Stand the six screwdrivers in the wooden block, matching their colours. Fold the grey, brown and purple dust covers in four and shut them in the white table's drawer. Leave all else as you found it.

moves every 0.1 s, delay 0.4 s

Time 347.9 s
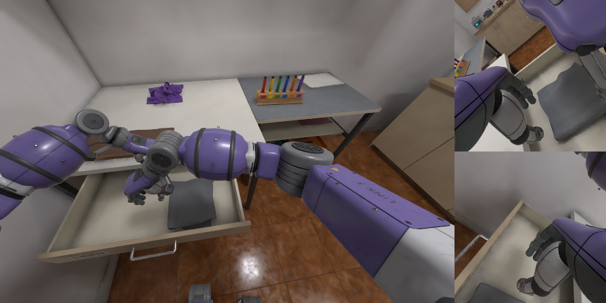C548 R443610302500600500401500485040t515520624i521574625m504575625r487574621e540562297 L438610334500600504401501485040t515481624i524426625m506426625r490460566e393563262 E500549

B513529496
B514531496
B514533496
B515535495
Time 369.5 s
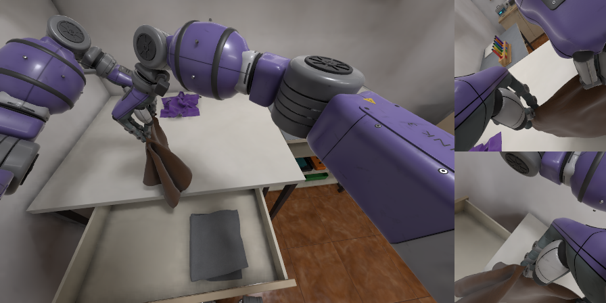C548 R444570329500600500402500479000t513540623i522548625m503548626r488547622e533527304 L438570360499600504402499479000t515449620i525445625m505464618r490457555e407545288 E500549

hold
hold
hold
hold
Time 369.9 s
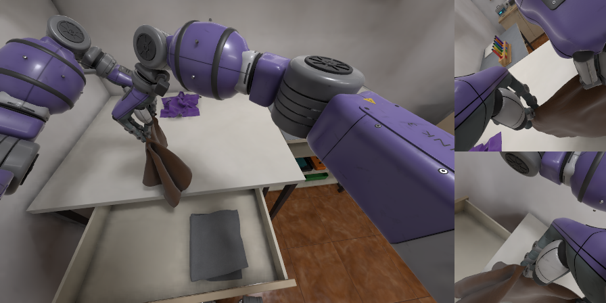C548 R444570329500600500402500479000t513540623i522548625m503548626r488547622e533527304 L438570360499600504402499479000t515449620i525445625m505464618r490457555e407545288 E500549

hold
hold
hold
hold
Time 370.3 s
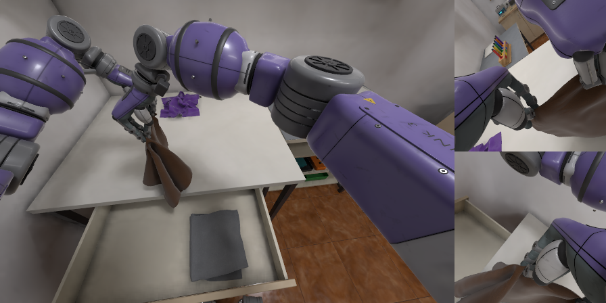C548 R444570329500600500402500479000t513540623i522548625m503548626r488547622e533527304 L438570360499600504402499479000t515449620i525445625m505464618r490457555e407545288 E500549

hold
hold
R498504499500504500500 L502503500500504500500
R498509498500508501500 L506507500500508500500
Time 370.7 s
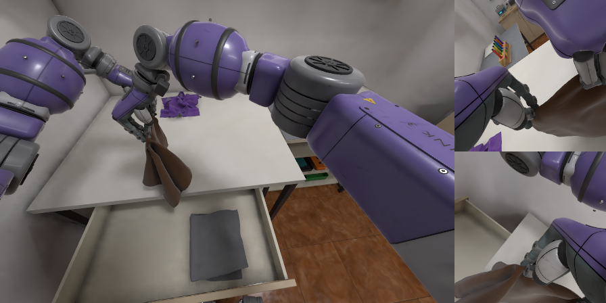C548 R444570329500600500402500479000t513540623i522548625m503548626r488547622e533527304 L438570360499600504402499479000t515449620i525445625m505464618r490457555e407545288 E500549

R508515500500507501500 L514513501500507500500
R519519502 L520518502
R524520503500501501500 L525521502500501501500
R524520503 L525521503
R524521502500500501500 L524521503500500501500
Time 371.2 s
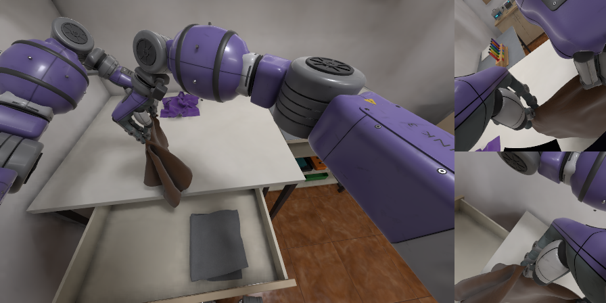C548 R444572329499600500401499486000t514540623i522548625m503548626r488547622e536528305 L440572360499600504401500486000t515449620i525445625m505464618r490457555e410546290 E500549

R523522503499500502500e524512500 L522522503500500502500
R522523503499500502500 L523523503
R521523503500500502500 L522523502500500502500
R521523502500500502500 L521523502500500502500
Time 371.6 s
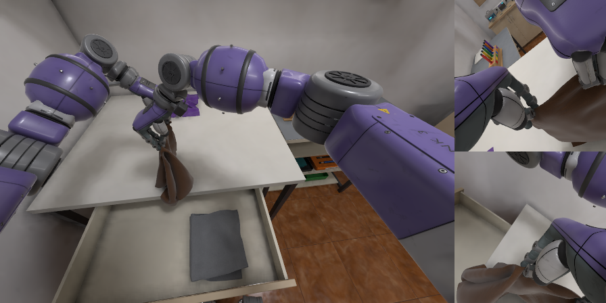C548 R454581330498600500401498488000t514539623i522548625m503548626r488547622e547534306 L450581361498600503401498488000t515449620i525445625m505464618r490457555e414551291 E500549

R521523503499500502500 L521523503500500502500
R521524503499500502500 L521524503500500502500
R521523503500500502500 L521523503500500502500
R521523502500500502500 L521523502500500502500
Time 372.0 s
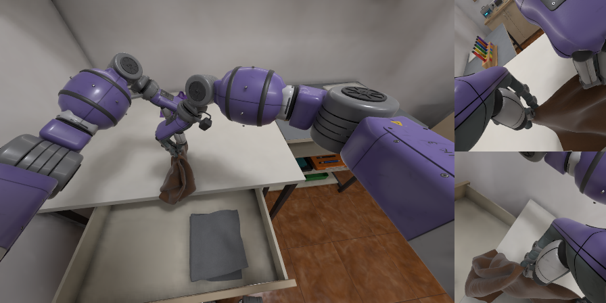C548 R463591331495600500401495488000t514539623i522548625m503548626r488547622e557540305 L459591362495600503401495488000t515449620i525445625m505464618r490457555e420555292 E500549

R522522502500500503500 L522522502500500503500
R523521503500500503500e518512492 L523521503500500503500
R525520503499500503500 L525520503500500503500
R526519503499500503500 L525519503500500503500
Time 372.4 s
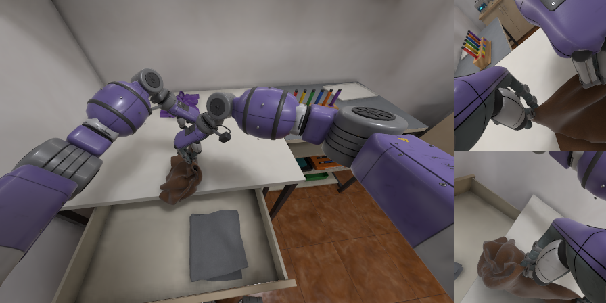C548 R473601332492600499401492488000t514539623i522548625m503548626r488547622e565548302 L469601364492600503401492488000t515449620i525445625m505464618r490457555e427559294 E500549

R525518503500500504500 L526518503500500504500
R526518503500500504500 L527517503500500504500
R526517503499500503500 L526516503500500503500
R524513503499500502500 L523512503500500502500
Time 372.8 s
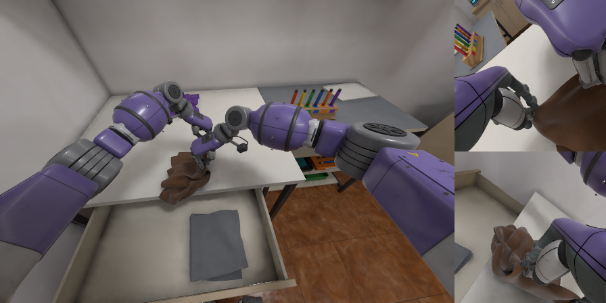C548 R483611333487599498402487488000t514539623i522548625m503548626r488547622e573554298 L479611365487599502402487488000t515449620i525445625m505464618r490457555e436561296 E500549

R521509503500500502500 L521509503500500502500
R516507502e508501495 L516506502
R511505501e505499497 L512505501500500501500
R505502501e503500499 L506502501
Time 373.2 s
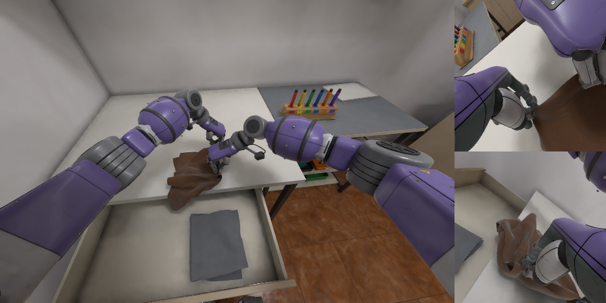C548 R494618335482598498402482488000t514539623i522548625m503548626r488547622e579560293 L490618366482598502402482488000t515449620i525445625m505464618r490457555e448560299 E500549

R502501500e501501500
hold
hold
hold
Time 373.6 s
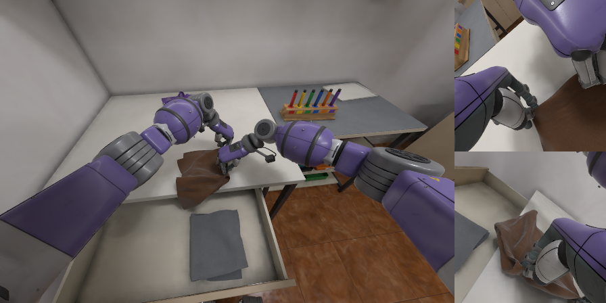C548 R500621336481598498403481488000t514539623i522548625m503548626r488547622e582561291 L497621367480598501403480488000t515449620i525445625m505464618r490457555e455559300 E500549

hold
R500500500500500501500
hold
R500500500
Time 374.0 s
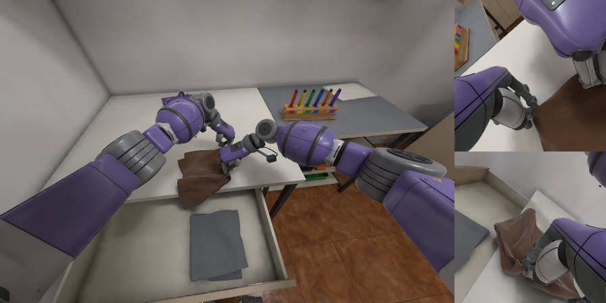C548 R501621336481598498403481488000t514539623i522548625m503548626r488547622e582560291 L497621367480598502403480488000t515449620i525445625m505464618r490457555e455558300 E500549

hold
hold
hold
hold
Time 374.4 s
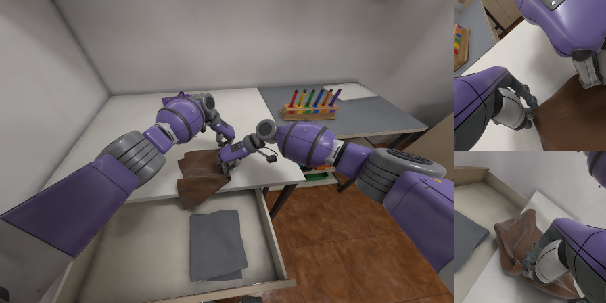C548 R501621336480598498403480488000t514539623i522548625m503548626r488547622e582561291 L497621367480598502403480488000t515449620i525445625m505464618r490457555e455558300 E500549

Rt507539477i496476486m502487492r500501500 Lt505474483i494519490m499506495r500500501
Rt504521491i498491495m501500497r499509501 Lt503491495i496507496m501492502r500501504
Rt502496499i499512500m500515499r500514501 Lt500516504i498492500m502474507r500503507
Rt501485501i500520500m500520499r500517500 Lt500527505i499486501m502470507r500503507
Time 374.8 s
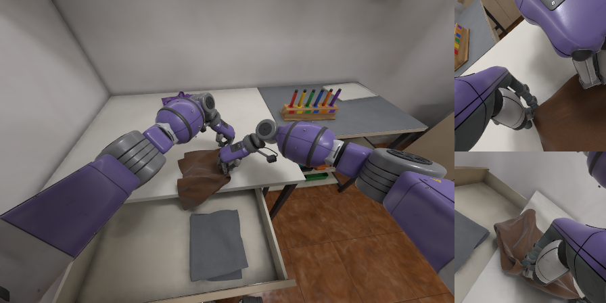C548 R501621336480598498403480488000t514539623i522548625m503548626r488547622e582561291 L497621367480598502403480488000t515449620i525445625m505464618r490457555e455558300 E500549

Rt503481502i500520500m501518500r501511499 Lt500532505i499486500r500501506
Rt501486501i500513500m501510500r500510499 Lm500482504r500500504
Rt500495500i500504500m500503500 Lt500507501i500498500
Ri500499500 Lt500499500
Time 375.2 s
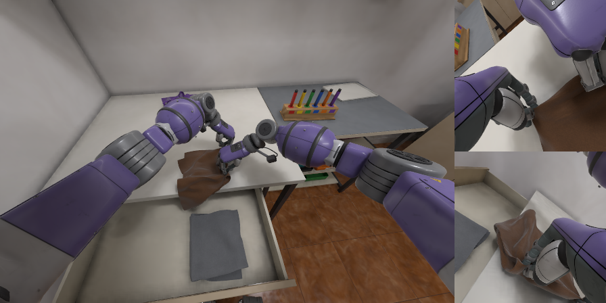C548 R500621336480598498403480488001t514540622i521554625m504557625r487557622e582561291 L497621367480598502403480488000t516450620i524439625m505457618r490460561e455558300 E500549

Rt500501500
hold
hold
R500499500t500503500i500499500r500496500 L500499501
